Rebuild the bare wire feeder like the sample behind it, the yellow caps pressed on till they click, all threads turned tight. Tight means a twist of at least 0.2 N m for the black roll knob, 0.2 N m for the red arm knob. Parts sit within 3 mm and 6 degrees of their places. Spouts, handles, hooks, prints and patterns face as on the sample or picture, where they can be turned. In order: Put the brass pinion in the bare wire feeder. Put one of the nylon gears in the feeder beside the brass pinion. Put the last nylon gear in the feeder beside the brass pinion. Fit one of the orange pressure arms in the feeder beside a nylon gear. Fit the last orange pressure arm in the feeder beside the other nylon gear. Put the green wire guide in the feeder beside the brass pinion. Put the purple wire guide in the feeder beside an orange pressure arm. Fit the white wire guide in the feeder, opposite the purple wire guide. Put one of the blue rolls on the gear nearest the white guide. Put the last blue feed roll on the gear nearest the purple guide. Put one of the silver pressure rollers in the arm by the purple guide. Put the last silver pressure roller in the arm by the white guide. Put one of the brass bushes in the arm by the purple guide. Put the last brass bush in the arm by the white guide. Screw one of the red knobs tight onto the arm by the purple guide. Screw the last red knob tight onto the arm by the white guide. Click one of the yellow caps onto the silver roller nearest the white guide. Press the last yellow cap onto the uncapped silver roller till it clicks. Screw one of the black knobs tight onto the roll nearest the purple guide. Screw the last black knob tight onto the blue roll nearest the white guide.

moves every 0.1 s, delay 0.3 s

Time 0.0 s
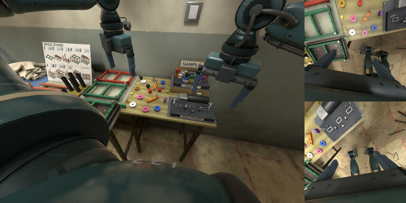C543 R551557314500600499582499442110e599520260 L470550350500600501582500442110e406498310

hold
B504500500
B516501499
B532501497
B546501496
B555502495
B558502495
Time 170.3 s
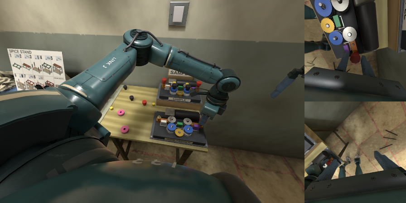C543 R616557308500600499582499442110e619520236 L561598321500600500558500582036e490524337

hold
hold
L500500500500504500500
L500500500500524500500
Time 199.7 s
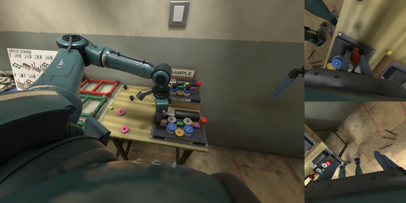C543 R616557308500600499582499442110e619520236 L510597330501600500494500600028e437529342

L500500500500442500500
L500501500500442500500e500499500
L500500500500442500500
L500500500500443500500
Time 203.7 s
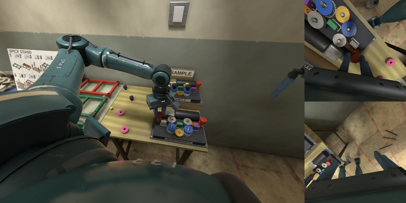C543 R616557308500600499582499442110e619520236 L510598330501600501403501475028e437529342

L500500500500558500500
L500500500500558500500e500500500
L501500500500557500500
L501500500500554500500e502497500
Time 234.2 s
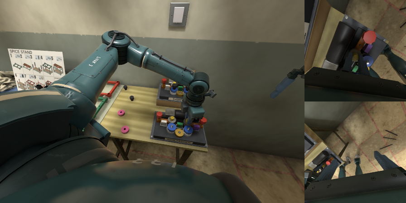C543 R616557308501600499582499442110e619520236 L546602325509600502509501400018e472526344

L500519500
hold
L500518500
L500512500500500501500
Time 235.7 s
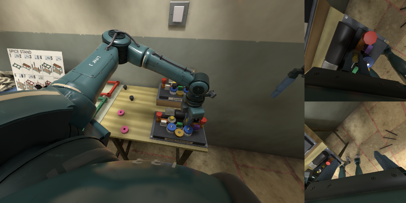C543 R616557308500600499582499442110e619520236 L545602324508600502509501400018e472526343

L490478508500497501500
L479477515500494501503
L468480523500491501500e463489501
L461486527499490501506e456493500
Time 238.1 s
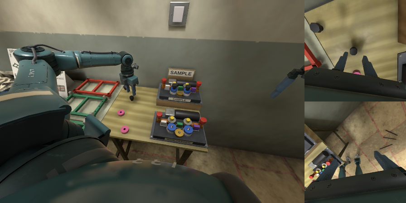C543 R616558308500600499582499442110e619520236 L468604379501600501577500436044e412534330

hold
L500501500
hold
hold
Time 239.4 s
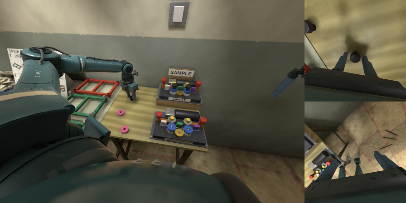C543 R616557308500600499582499442110e619520236 L467614379501600501577500436044e413535331

hold
hold
hold
hold
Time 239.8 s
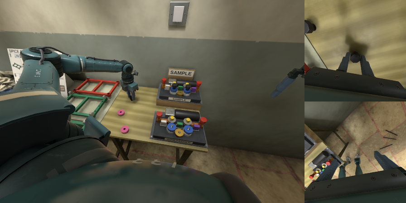C543 R616557308500600499582499442110e619520236 L467614379501600501577500436029e413535331

L500500500500500500494
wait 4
L501491500500498500500
L503480498500496500500
L509470492500492500500
L516466486500489500500
L525466479500485500500
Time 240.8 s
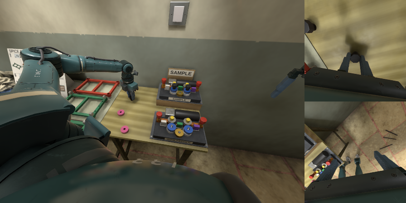C543 R616557308500600499582499442110e619520236 L467613379501600501578500437028e413535331

L531468473499482500500
L534474471499481500500e513486507
L535479470499481500500
L535483470500481500500
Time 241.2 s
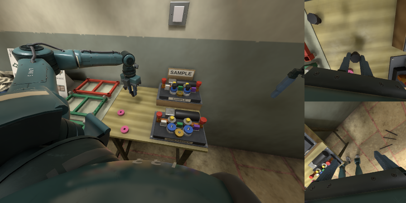C543 R616557308500600499582499442110e619520236 L473599374501600502587500450028e412532330

L535486470500481500500
L535487470500480500500
L535489470499480500500
L534491471499481499500e528486509
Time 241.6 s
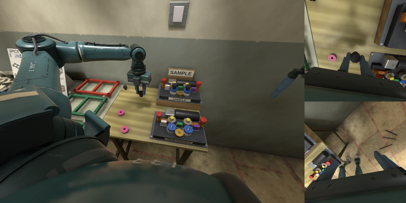C543 R616557308500600499582499442110e619520236 L487590361500600501597500475028e418527333

L535493470500481499500e530484508
L535494470500481500500e532485508
L536495469500480500500e535486507
L536496469500480500500
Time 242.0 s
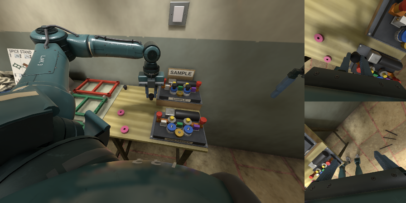C543 R616557308500600499582499442110e619520236 L502585349500600500600500503028e428522338

L537497468500481499500
L539499468500481499500
L540503466499481500500e548490499
L540506467500482500500e550491496
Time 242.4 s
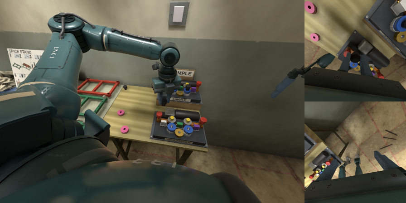C543 R616557308500600499582499442110e619520236 L517583335500600501595500531028e443516341

L538510469500484499500e547495494
L530514475500488499500
L520518482500492499500
L510517491
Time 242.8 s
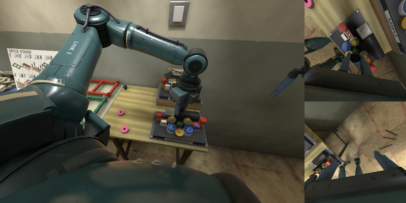C543 R616557308500600499582499442110e619520236 L534584322500600501583500555028e463512341

L504514497
L501510500
L500507501
hold
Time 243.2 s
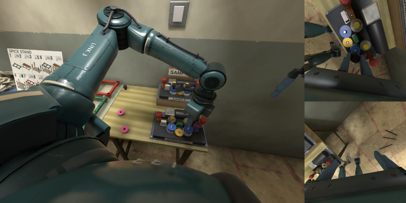C543 R616557308500600499582499442110e619520236 L543590313501600501576499565028e476513339

L499501500
hold
L500500500
hold
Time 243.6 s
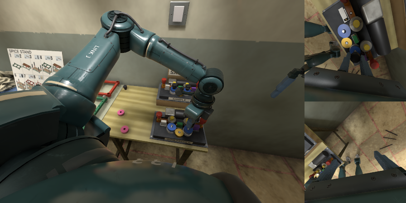C543 R616557308500600499582499442110e619520236 L543594313501600500576499565028e477515339

L499504500
L499507500
L499507500
L500506500
L500505500
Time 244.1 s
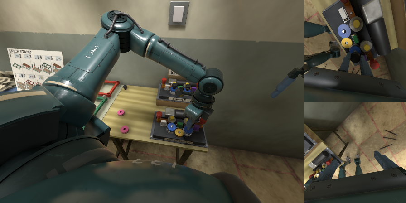C543 R616557308500600499582499442110e619520236 L543594313501600501576499565028e477515339

L500505500500500501500
hold
hold
hold
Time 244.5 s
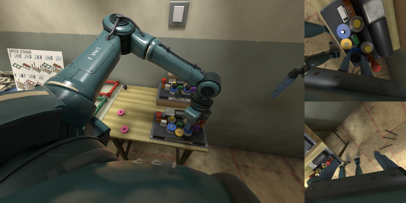C543 R616557308500600499582499442110e619520236 L543597313501600500576499565028e477517340

L499502500500522500500
L499502500500544501500e499505502
L499502500500555501500
L499502500500556501500
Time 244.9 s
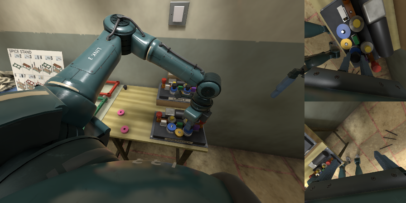C543 R616557308500600499582499442110e619520236 L543597313501600501578499563028e477517340

L499502500500556501500e499506502
L499502500500555501500
L500502500500556501500
L500502500500557501500e501505501
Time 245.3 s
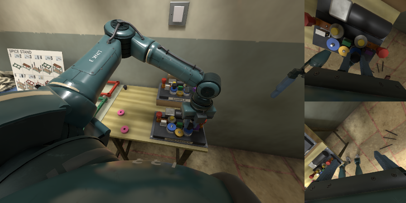C543 R616557308500600499582499442110e619520236 L543597313501600501600499491028e477519341

L500502500500556501500
L500503500500556501500
L500503500500556501500e501506501
L500503500500556500500
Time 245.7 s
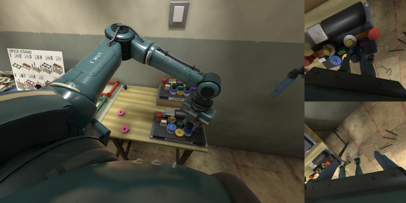C543 R616557308500600499582499442110e619520236 L543597313501600500563500423028e476522341

L500503500500556500500e499503501
L500503500500555500500
L500503499500556500500
L500503499500556500500e500505501
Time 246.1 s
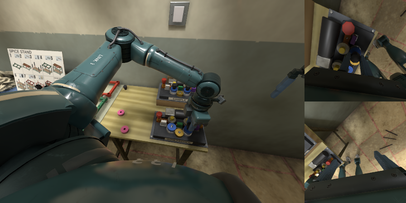C543 R616557308500600499582499442110e619520236 L543597314501600500489500401028e476524342

L500503499500556500500
L500503499500556500500
L500503499500556500500e499504501
L500503499500557500500
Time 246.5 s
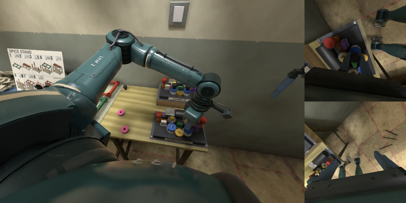C543 R616557308500600499582499442110e619520236 L543597314501600500421501438028e476525342

L500503499500557500500
L500503499499557500500e499503501
L500503499499556500500
L500503499500555500500
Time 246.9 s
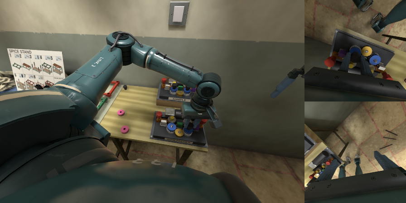C543 R616557308500600499582499442110e619520236 L543597314501600501401501514028e475527343

L500503499499556500500e499505501
L500503499499557500500
L500503499500556500500e501503500
L500503499499552500500
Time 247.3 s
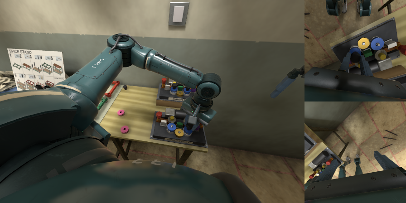C543 R616557308500600499582499442110e619520236 L543597314501600501440500580028e475528343

L500503499499534500500
hold
hold
hold
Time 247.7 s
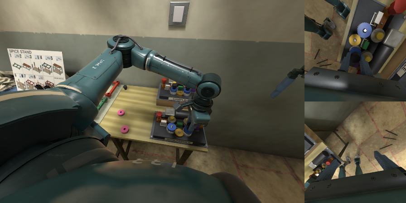C543 R616557308500600499582499442110e619520236 L543597314501600501511499599028e475529343

L500503499500477500510e500499500
L500503499500454500508
L500501500500444500500e501495499
L500499500500443500500
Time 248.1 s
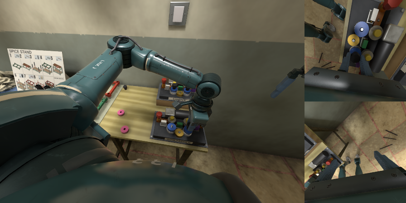C543 R616557308500600499582499442110e619520236 L543597314501600501513499599028e475530343

L500499500500443500500
L500500500500442500500e499496500
L500500500500442500500
L501499500500443500500
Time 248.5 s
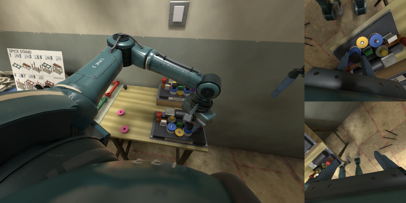C543 R616557308500600499582499442110e619520236 L543598313501600501438500578036e475528343

L500500500500443500500e501496499
L500500500500442500500
L500500500500442500500
L500500500500443500500e501496499
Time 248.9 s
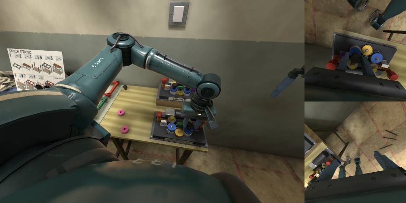C543 R616557308500600499582499442110e619520236 L543598313501600500400501507036e476527343

L500500500500442500500
L500499500500442500500
L500499500500442500500e501495499
L500500500500442500500
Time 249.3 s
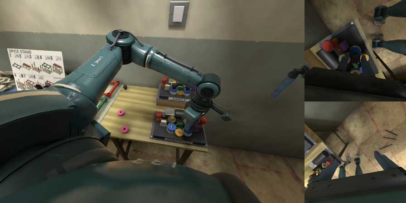C543 R616557308500600499582499442110e619520236 L543598313501600500428501431036e476526342

L500500500500442501500
L500500500500443501500e502494498
L500500500500442500500
L500500500500443500500
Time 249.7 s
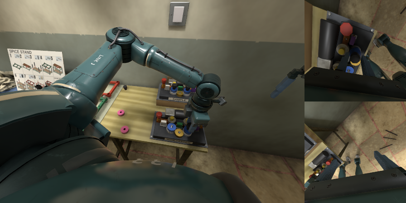C543 R616558308500600499582499442110e619520236 L543598313501600500503500400036e476524342

L500499500500442500500e502494498
L500499500500441500500
L500500500500442500500
L500500500500450500486e501494498
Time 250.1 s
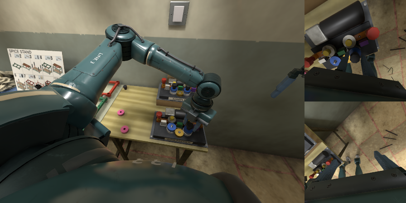C543 R616557308500600499582499442110e619520236 L543597313500600500576500435036e477522341

L500500500500489500500
L500500500500530500500
L500500500500553500500e499505502
L500500500500558500500
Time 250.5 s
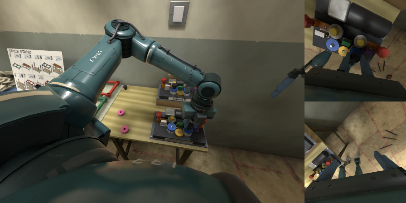C543 R616557308500600499582499442110e619520236 L543597313500600500600500502029e477519341

L500500500500558500500
L500500500500558500500e499505501
L500500500500558500500
L500500500500558500500
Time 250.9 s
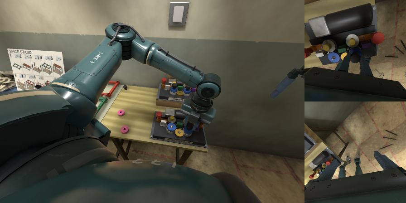C543 R616558308500600499582499442110e619520236 L543598314500600500576500435028e477521341

L500500500499558500500e499504501
L500500500499558500500
L500500500500558500500
L500500500500557500500e499503501
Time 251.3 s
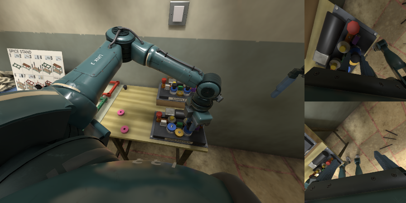C543 R616557308500600499582499442110e619520236 L543597313501600501503501400028e476524342

L500500499499558500500
L500500499500557500500
L500500500500557500500e501503500
L500500500499558501500
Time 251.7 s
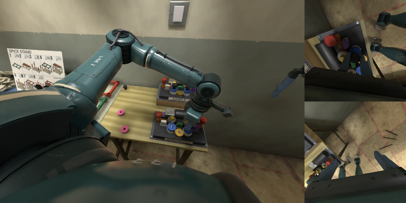C543 R616557308500600499582499442110e619520236 L543598313501600501427501431028e476525342

L500500500500558500500
L500500500500558500500e501504500
L500500499500558501500
L500500499500558500500e500500500
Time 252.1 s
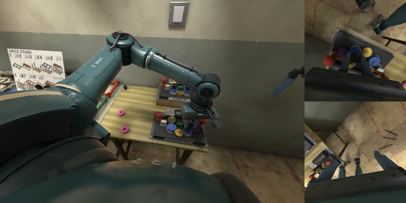C543 R616557308500600499582499442110e619520236 L543598314501600500400501507028e475527343

L500500499500557500500
L500500499500558500500
L500500499500558500500
L500500499500554500500e501502500
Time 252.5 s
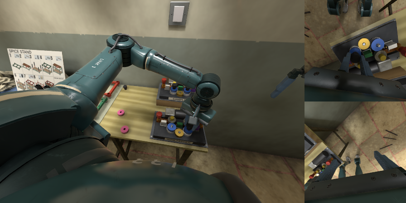C543 R616557308500600499582499442110e619520236 L543598313501600500438500579028e475528343

L500500499500534500500
L500500499500514500500
hold
hold
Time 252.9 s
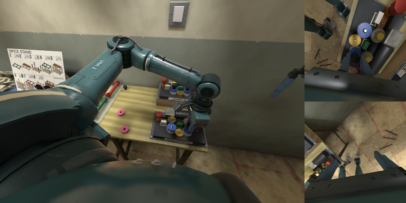C543 R616557308500600499582499442110e619520236 L543598313501600500512500599028e475530343

L500500499500476500510
L500500499500453500508e502498499
L500500500500443500500
L500500501500443500500e501495499
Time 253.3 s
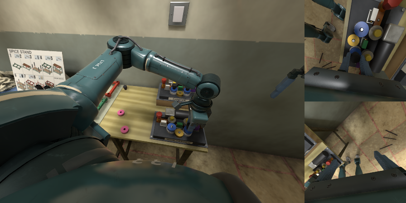C543 R616558308500600499582499442110e619520236 L543598313501600500514500599028e475530343

L500500501500442500500
L500500500500442500500
L500500500500442500500e501497499
L500500500500443500500
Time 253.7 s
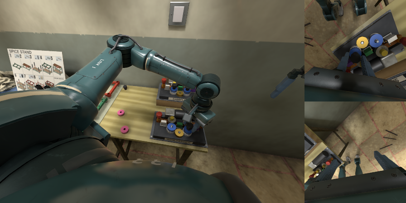C543 R616558308500600499582499442110e619520236 L543598313501600500438501579036e475529343

L501500500500442500500
L500500500500442501500e502495499
L500500500500442501500
L500499500500443500500
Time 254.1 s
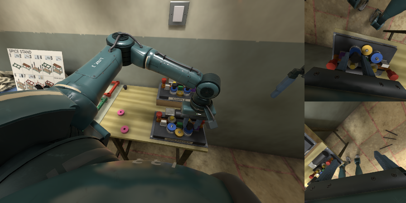C543 R616557308500600499582499442110e619520236 L543598313501600500400501507036e475527343

L500500500500443500500e500495499
L500500500500441500500
L500500500500442500500
L500500500500443500500e501495499
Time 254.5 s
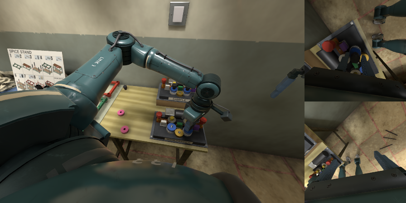C543 R616557308500600499582499442110e619520236 L543598313501600500428501431036e476526342

L500500501500442500500
L500500500500442500500
L500500500500443500500e502495498
L500500500500442500500
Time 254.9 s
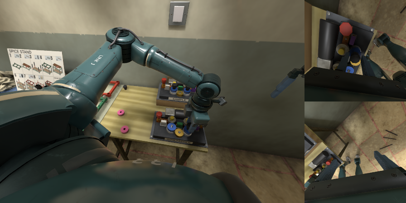C543 R616557308500600499582499442110e619520236 L543598313501600500503500400036e476524342

L500500500500442500500
L500500500500442500500e502493498
L500500500500443500500
L500499500500450500486
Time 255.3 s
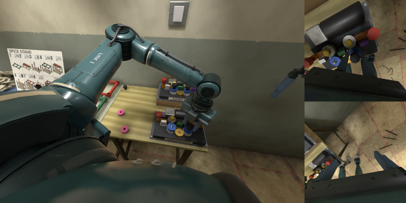C543 R616557308500600499582499442110e619520236 L543598313501600500576500436036e476522341

L499500500500488500500
L500500500500531500500e501502500
L500501500500553500500
L500501500500558500500
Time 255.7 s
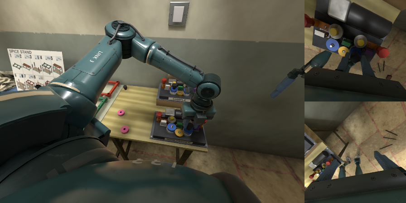C543 R616557308500600499582499442110e619520236 L543598313501600500600499502031e477520341

L500501500500558500500e499504501
L500501500500559500500
L501501500500558500500
L501501500499557500500
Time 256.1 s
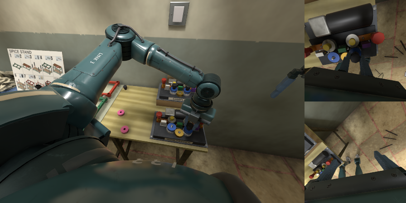C543 R616557308500600499582499442110e619520236 L543598313501600501576500435028e476522341

L501501500500558500500e500504501
L500501500500558500500
L500501500500558500500
L500501499500557500500e501504500
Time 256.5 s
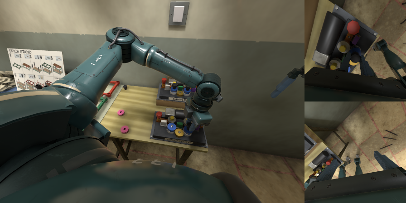C543 R616557308500600499582499442110e619520236 L543598314501600501503501400028e476524342

L501501499500557500500
L501501499500558500500
L500501499499558500500e501503500
L500501499499558500500
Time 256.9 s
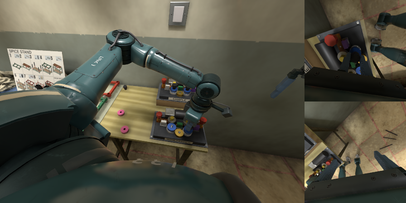C543 R616557308500600499582499442110e619520236 L543598314501600501428501431028e476526342

L500501499500558500500
L500501499500557500500
L500501499500558500500e501502500
L500501499500558501500
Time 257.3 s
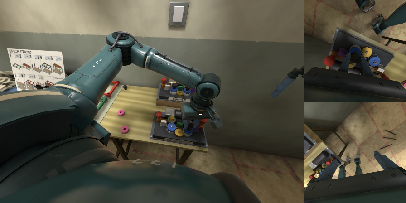C543 R616557308500600499582499442110e619520236 L543598314501600501400501507028e475527343

L500501499500558501500
L500501499500558500500e500502500
L500501499500557500500
L500501499500553501500
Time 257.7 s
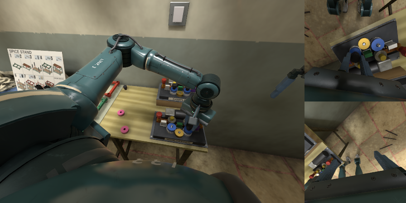C543 R616558308500600499582499442110e619520236 L543598314501600500439500579028e475528343

L500501499500535500500
L500501499500514500500
hold
hold
